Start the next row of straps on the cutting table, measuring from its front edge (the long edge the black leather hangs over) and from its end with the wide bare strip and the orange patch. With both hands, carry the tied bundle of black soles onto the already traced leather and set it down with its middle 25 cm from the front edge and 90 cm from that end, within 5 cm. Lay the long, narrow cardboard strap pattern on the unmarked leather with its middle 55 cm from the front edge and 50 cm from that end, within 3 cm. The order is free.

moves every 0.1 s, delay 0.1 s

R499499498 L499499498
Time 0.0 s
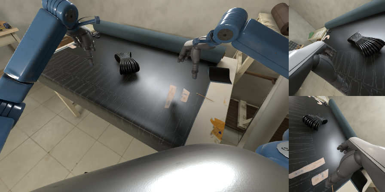C549 R557596390500600500474500597136t521485675i530648677m506649678r482650673l460647646e657570306 L420589407501600500526500403136t521515675i530352677m506351678r482350673l460353646e366588305

R493500503500503500500
R484501509501507501500
R471503517501511501500 L499499499
R461505523501515502500
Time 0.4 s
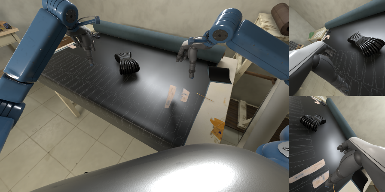C549 R553597392499600501480499598136t521484675i530648677m506649678r482650673l460647646e654574310 L420589407501600500526500403136t521515675i530352677m506351678r482350673l460353646e365588305

R454506526501518502500
R451506528501519502500
R450506528502519501500
R450506528502519501500
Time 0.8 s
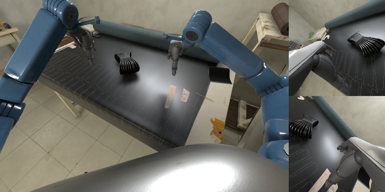C549 R536600403495600501505499600136t521484675i530648677m506649678r482650673l460647646e634586329 L420589407501600500526500403136t521515675i530352677m506351678r482350673l460353646e366588305

R450506528502520502500
R450506529502520502500
R451506529503520502500e434506532
R451506529503520502500e434502528
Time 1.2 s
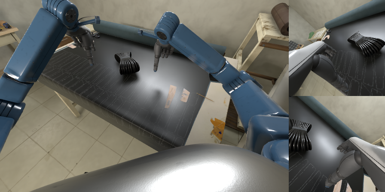C549 R516603416493600504532499595136t521484675i530649677m506649678r482650673l460647646e608593345 L420589407501600500526500403136t521515675i530352677m506351678r482350673l460353646e366588305

R451506528503520502500e434500524
R450506528502520502500e438487523
R450506528503520502500e442476522
R451505529503520502500e442470520
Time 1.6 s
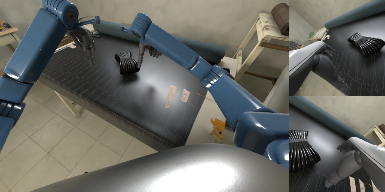C549 R497606428492599507557499582136t521484675i530649677m506649678r482650673l460647646e583592355 L420589407501600500526500403136t521515675i530352677m506351678r482350673l460353646e366588304

R452506528503520502500e437475515
R452505529503520503500e431480510
R453506528503519503500e428483505
R454506527503518502500e429474502
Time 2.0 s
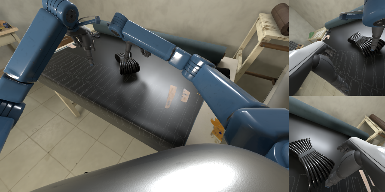C549 R478609440491599511578500563136t521484675i530649677m506649678r482650673l460647646e559582362 L420589407501600500526500403136t521515675i530352677m506351678r482350673l460353646e366588304

R460505524503514502500e438469500
R469501519503508501500e451471498
R481500512
R492499505
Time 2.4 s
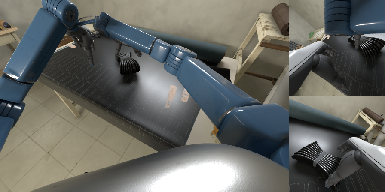C549 R463612449492599514587500549136t521484675i530649677m506649678r482650673l460647646e536571362 L420589407501600500526500403136t521515675i530352677m506351678r482350673l460353646e367588304

hold
hold
hold
hold
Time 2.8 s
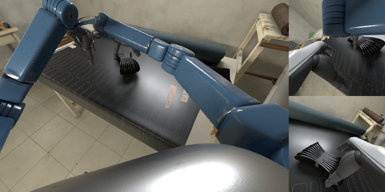C549 R462612450492599515587499549136t521484675i530649677m506649678r482650673l460647646e533569362 L420589407501600500526500403136t521515675i530352677m506351678r482350673l460353646e366588304

hold
R500497498
hold
R501497498
hold
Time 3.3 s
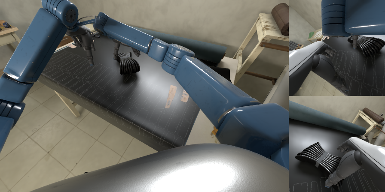C549 R462611450492598515587499549136t521484675i530649677m506649678r482650673l460647646e533569362 L420589407501600500526500403136t521515675i530352677m506351678r482350673l460353646e367588304

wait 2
R502507499t500503501i500497501m500497500r500497500l500498501
R503516500t500506501i500494501m500493500r500493500l500495503
R504527500t500509501i500491501m500490500r500491500l500493504
R503532501t500504501i500495500m500495500r500495500l500499501
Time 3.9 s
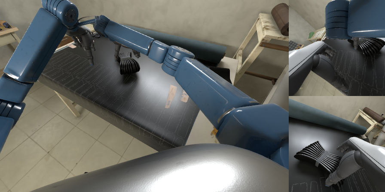C549 R462616451492599515587500549133t522489676i530643678m506644678r482645673l460644648e533571362 L420589407501600500526500403136t521515675i530352677m506351678r482350673l460353646e367588304

R502534499t500504500i500496500m500495500r500495500l500499501
R501531499t500505500i500496500m500495500r500495500l500498501
R501524498t500504500i500495500r500495500e495511496
R502517498t500504500i500496500m500495500r500495500l500499500e495505498
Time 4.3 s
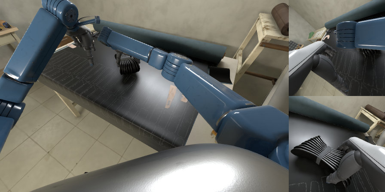C549 R463629451492599515587499549119t522496677i530637678m506637678r482638673l460641649e533578360 L420589407501600500526500403136t521515675i530352677m506351678r482350673l460353646e367588304

R501509498t499499500i500496500m500495500r500495500
Rt499500500i500496500m500495500r500495500
Ri500496500m500495500r500495500l499500500
R499506499i500496500m500495500r500495500
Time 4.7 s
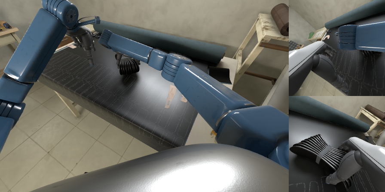C549 R463631451493599514587499550117t523493676i530631678m506631678r482632673l461640650e533579361 L420589407501600500526500403136t521515675i530352677m506351678r482350673l460353646e366588305

R499506499i500496500m500495500r500495500 L501499500
Ri500496500m500495500r500495500
Ri500496500m500495500r500495500
Ri500496500m500495500r500495500
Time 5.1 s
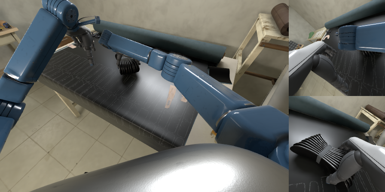C549 R463632451493599514587499550111t522494676i530626678m506625678r483625673l461642649e533579360 L420589407501600500526500403136t521515675i530352677m506351678r482350673l460353646e366588305

Ri500496500m500495500r500495500
Ri500496500m500501500r499500500
Ri500496500m500501500r500501500
Rt499502501i501500500m500499500r500499500l500498501
Rt500516502i500494500m500495500
Rt500532502i500486500m500491499r500496500l500498501
Rt501542500i499480498m500489498r500495500l500497501
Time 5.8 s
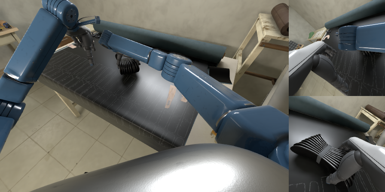C549 R463632451493599515587499550106t522495677i530622678m506623678r482623673l461641649e533579360 L420589407501600500526500403136t521515675i530352677m506351678r482350673l460353646e366588305

Rt501535500i499479498m500488498r500493500l500496502
Rt501532498i499476498m500485498
Rr500493500l499496502
Rt502531497i500476497m500485498
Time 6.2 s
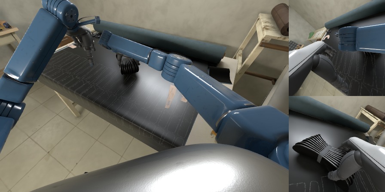C549 R463632451493599515587498550086t521511678i529618678m506619678r482619673l461638651e533579360 L420589407501600500526500403136t521515675i530352677m506351678r482350673l460353646e366588305

Rr500494500l499497501
Rr501494500l500497501
Rm500488498r500493499l501500500
Ri499479498r500493499l501490503
R500501499499499502500t505531496i499475497m500484498 L502500502500501499500
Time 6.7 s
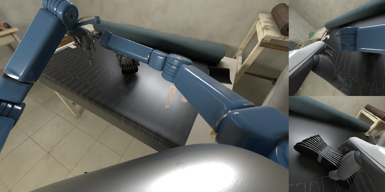C549 R463632451493599516587499550079t520514677i530614677m506614677r482614672l461635652e533579360 L420589407501600500526500403136t521515675i530352677m506351678r482350673l460353646e366588305

R501500499499497501500t505532495i499475497r500494500l500495502 L503502507501502498500
R503500499500494501500r500494500l500497501 L506505513502504497500
R504499500500490501500r500494500 L508507518502506496500
R506499501499487501500r500494500l500498501 L509508523503508496500
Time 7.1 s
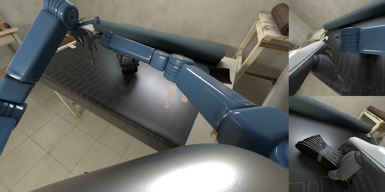C549 R464632451492598515584499554075t523514677i529611678m505609677r482609672l461625655e536580360 L422591411504600501522500402136t521515675i530352677m506351678r482350673l460353646e367589305

R506498502499484502500 L511509527504509495500
R507498503500481502500t497532496m501492499r500496500 L511511530504509494500
R508498505500479502500t495533495i501478496r500496499 L511512530504510493500
R508498506500478502500r500498500l500501500 L512511530504510493500
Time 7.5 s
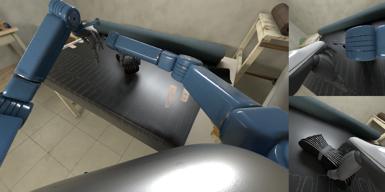C549 R466632452489599513571499571073t527514677i528610678m505607677r482604672l461624656e546581361 L426595422511599503509502400136t521515675i530352677m506351678r482350673l460353646e371591307

R508498506500479502500t494533495r501500500 L511511530505509493500
R507498506500479502500e528499501 L512511531505509493500
R506498507499478502500 L511512530505509494500
R505498508499478502500t494533495r500498500l500502499 L511511530505509494500
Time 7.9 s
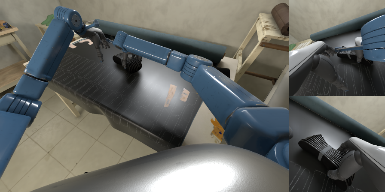C549 R468632454487599510553498585072t526514677i528609677m505607677r483604672l461624656e557581362 L430599433519598505497505400136t521515675i530352677m506351678r482350673l460353646e377592310

R504498508499478502500 L511511530505509493500
R503498508500478502500 L511512531505509493500
R502498508500478502500t493533495i501479497m502493499r499500500 L510512531504509493500
R501498508499479502500 L510511530504509494500
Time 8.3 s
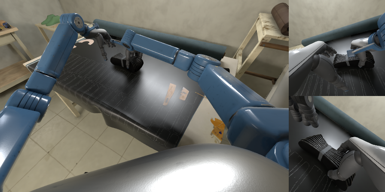C549 R470632457485599505525499597072t525514677i528609677m505606677r483604673l462621656e565581362 L436604447530595505482511402136t521515675i530352677m506351678r482350673l460353646e385591314

R499498507499480502500 L510510530505508494500
R498499506499481502500e504498500 L510510528505507494500
R498499505499484502500t493533495r501499500 L508509524504506495500
R497500503499487501500 L507506519503504497500
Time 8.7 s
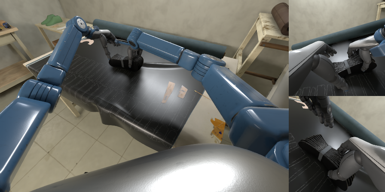C549 R470632460484599502502499600072t524514677i528609678m506607678r482604673l462621657e570581361 L440609460539592505471517406136t521515675i530351677m506351678r482350673l460353646e396585321

R497501500499491501500 L505504513
R496502498499494501500 L503502507
Rt492533495i501480497 L501500502
hold
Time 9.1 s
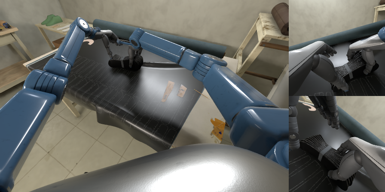C549 R469632461483599501495498600072t523514677i528609678m506607678r483604673l462621657e571580361 L442611465540591505469519407136t521515675i530352677m506351678r482350673l460353646e404577326

hold
hold
hold
hold
L499498495
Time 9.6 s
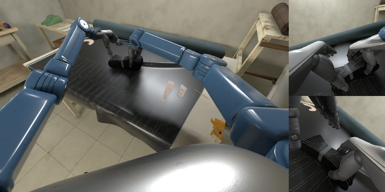C549 R469632461483598501495498600072t522514677i529609678m506607678r483605673l462621657e571581361 L442611466540591506470519407136t521515675i530352677m506351678r482350673l460353646e404578326

hold
L498498495
Ri501480497r500498499
hold
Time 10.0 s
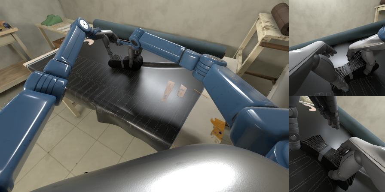C549 R469632461483598501495498600072t522514677i529609678m506607678r483605673l462621657e571581361 L442611465540591506470519407136t521515675i530352677m506351678r482350673l460353646e404579325

hold
Rr500496499
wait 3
L500507499500501500500t500498501i500502501m500502500r500502500l500501501
L500517500500502500500t500495501i500505501m500506500r500506500l500504502
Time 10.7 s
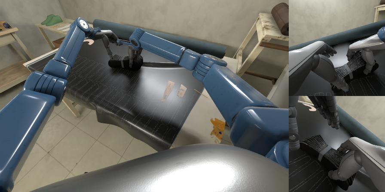C549 R469632461482598501495499600072t522514677i529609678m506607678r483604672l462621657e571581361 L442611465540591506470519407136t521515675i530351677m506351678r482350673l460353646e403579325

L501528500500503499500t500492501i500508501m500509500r500509500l500506503
L500532499501503499500t500493501i500502500m500505500r500505500l500502501
L500534498t500494500i500497498m500505500r500505500
L500532497t500495500m500505500r500505500l500498499
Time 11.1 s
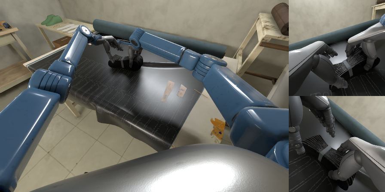C549 R469632461482598501495499600072t522514677i529609678m506607678r483604672l462621657e571581361 L442622466541591504466520408124t522507677i529364681m506359678r482358673l460358648e408577327

L500526496t500496500m500505500r500505500l500496498e513486505
L499517495t500495500m500505500r500505500e511484506
L497506495t500495500i501491497m500505500r500505500
Lt500495500i501489497m500505500r500505500
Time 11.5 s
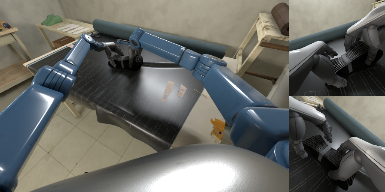C549 R469632461482598501495499600072t522514677i529609678m506607678r483604672l462621657e571581361 L442633467541591504466520408115t522501677i529364681m506365678r482364673l460353646e412575328

Lt500495500m500505500r500505500
Lt500495500i500492498m500505500r500505500
Lt500495500m500505500r500505500
Lt500496500m500505500r500505500
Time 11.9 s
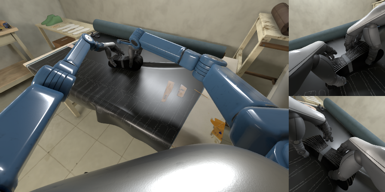C549 R469632461482598501495499600072t522514677i529609678m506607678r483604672l462621657e571581361 L442633467541591504466520408110t522495677i530354678m506371678r482371672l460353646e412575328

Lt500496500m500505500r500505500
Lt500496500m500505500r500505500
Lt499496500m500505500r500505500
Lt499497500m500505500r500505500
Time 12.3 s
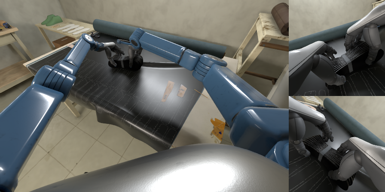C549 R469632461482598501495499600072t522514677i529609678m506607678r483604672l462621657e571581361 L442633467541591504466520408103t522490677i530353678m506377678r483377672l460353646e412575328

Lt500497500m500505500r500505500
Lt500497500m500505500r500505500
Lt500497500m500505500r500505500
Lt500497500m500505500r500505500
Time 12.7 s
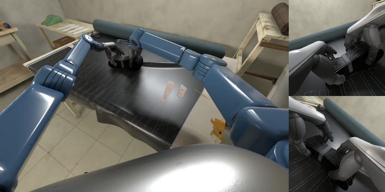C549 R469632461482598501495499600072t522514677i529609678m506607678r483604672l462621657e571581361 L442633467541591504466520408097t521486677i530353678m506384678r483383672l460353646e412575328

Lm500505500r500505500
Lt500497500m500505500r500505500
Rt492533495i502481497m500493499 Lm500505500r499500500
Lt500502500m499500500r500499500
Lt501489499i500508502m500503499r500489500
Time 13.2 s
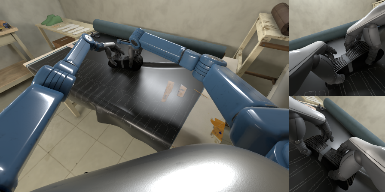C549 R469632461482598501495499600072t522514677i529609678m506607678r483604672l462621657e571581361 L442633467541591504466520408091t521484677i530353678m506390678r482388673l460353646e412575328

Lt502474497i499516504m500507498l500501501
Lt502463494i499521505m500510498
Lm500511498r500498500
Lt501467494i500511500m500515497r500505500
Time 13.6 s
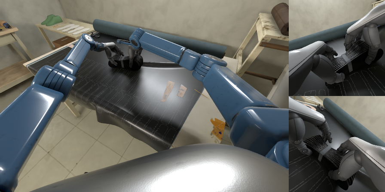C549 R469632461482598501495499600072t522514677i530609678m506607678r483604672l462621657e571581361 L442633467541591504466520408081t522480676i529365681m506389678r482378673l460354647e412575328

Li500506499m500517497
R497500497 L500495495i500504498m500518496r500505500
R497497497 L500492495t501468493i500502499m500519496r500505500
R497493497499496500500 L501488495500499500500t501467493i500502499m500520496r500505500
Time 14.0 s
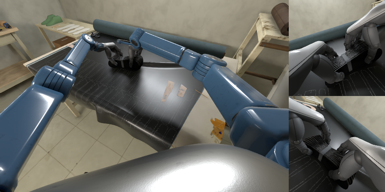C549 R469632462482598500496499600070t522516677i530608678m506607678r483604672l462621657e571581361 L442633467541591504465520408071t522476677i529380681m506388678r482382673l460355647e412575328

R497486497 L501481494t502466492i500502499m501520496r500505500
R498483496 L501479494t502465492i500502499m501521495r500504499
Li500501500r500501500
R498490495t494529495i501480497m501492498r499495499
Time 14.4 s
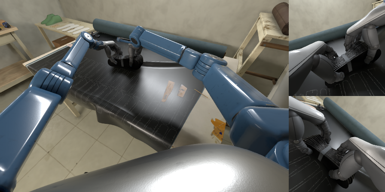C549 R469630461482598499495500600069t521518677i530609678m506607678r483605672l462621657e571579360 L442630465540591503466519408068t522476676i529383680m505389679r482386673l460355647e409577326

hold
L501492495
hold
hold
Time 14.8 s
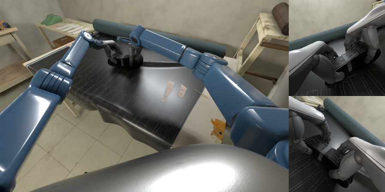C549 R470629461482598499495500600069t521518677i530609678m506608678r482605672l462621657e572579360 L442629465540591503466519408068t522475676i529384680m505389679r482385673l460355647e408577326

hold
hold
L501492494t500466492
hold
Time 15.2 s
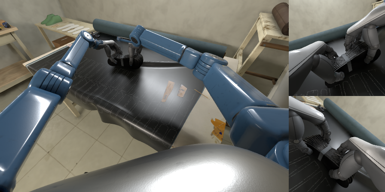C549 R470629461482598499495500600069t521518677i530609678m506608678r482605672l462621657e572579360 L442629465540591503466519408068t522475676i529384680m505389679r482385673l460355647e408577326

hold
Rt495528495
hold
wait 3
R497485496 L501484494e505486505
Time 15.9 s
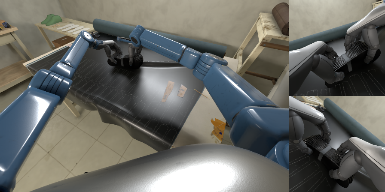C549 R469629461482598499495500600069t521518677i530609678m506608678r482605672l462621657e572579360 L442629465540591504466519408068t522475676i529384680m505389679r482385673l460355647e408578326

R495477494 L499476493e499486503
R488468489 L491468489e487492498
R479467483 L482468483t499466492e477498494
R466474475 L470475475e467508488
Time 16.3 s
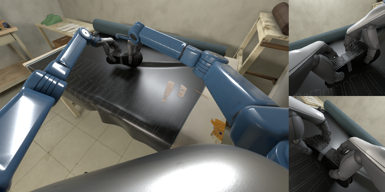C549 R467623459482598499495500600069t521518677i530609678m506608678r482605672l462621657e571577360 L440623463540592504466519408067t522475676i529384680m505389679r482385673l460355647e402578324

R458483469t496528495 L461483470e463512483
R453490466 L456491468
R453492466 L456493468
R453493465e465498502 L457494468
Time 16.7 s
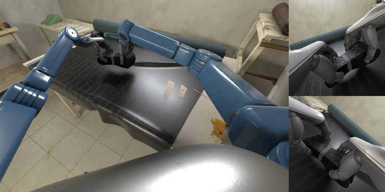C549 R453619449482598500494499600069t521518677i530609678m506608678r482605672l462621657e565576362 L425619453540592505467519408068t522475676i529384680m504389679r482385673l460354647e384586315

R455495465e466498501 L458496468
R458503468t498529496m500491498e467503499 L461504470
R464513472e470509497 L467513474
R476523480e478514496 L479524484t498467493m502522494r501502500
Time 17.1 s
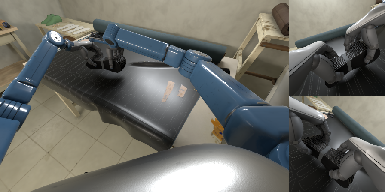C549 R436621437483598500494499600069t521518677i530609678m506607678r482605672l462621657e554576363 L408621441540591505467520408067t522475676i529384680m504389679r482385673l460354647e369592304

R488525490e487514496 L492526493
R498521496 L501521498
R501512497 L504513499
R500502496 L503502499
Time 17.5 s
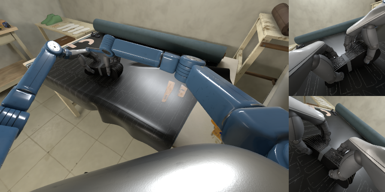C549 R431632434483598500494499600069t522517677i530608678m506607678r482604672l462621657e550582361 L404633438541591504467519408068t521475677i529384680m505389679r483385673l460354647e367598299

R500502497 L503499499
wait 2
R500502497t498515499i500490499m500496499r500498500l500503499 Lt499483497m501511498r500501500
Rt500501500i500500501m500500501r500500501l500501500 Lt500499500m500501500r499500500
Rt500499500i500501500m500501500r500501500 Lt500501500i500499500m500499500r500499500
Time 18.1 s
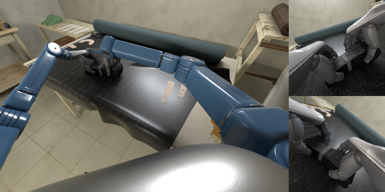C549 R431632434483599500494499600069t522517677i530608678m506607678r482604672l462621657e549582362 L404633438541591505467520408068t521475677i529384680m505389679r483385673l460354647e367599300

hold
Rt499500500i500500499m500500499r500501499l500502499 Lt500499500i500498500m500499500r501498500
Rt499500500m500501500r500501500 Li500498500m500499500r500498500
R501500498t499498500i500504500m500504500r500505500l500505498 Lt500502500i500494501m500495500r500494500
